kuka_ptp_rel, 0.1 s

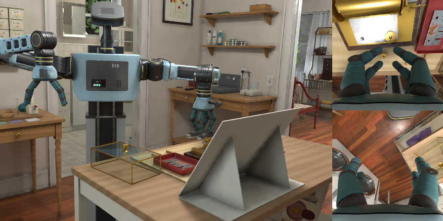R joints 113 56 -97 106 -74 98 144, 447 -235 241, 0 0 -100, 7 100 0, 112, tips 19 -66 131, 19 66 131, -19 66 131, -19 -66 131. L joints 73 78 -70 107 -93 93 -34, 436 376 127, 1 0 -100, 46 -89 0, 22, tips 19 19 131, 19 -19 131, -19 -19 131, -19 19 131. Torso joints 677. Base. Camera 1703 -63 435, -96 21 -18, 21 98 3

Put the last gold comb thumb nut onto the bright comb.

L: PTP_REL {A1 -0.50, A2 0.54, A3 0.38, A4 0.94, A5 0.06, A6 -0.17, A7 10.72}
L: GRIP(22.0)
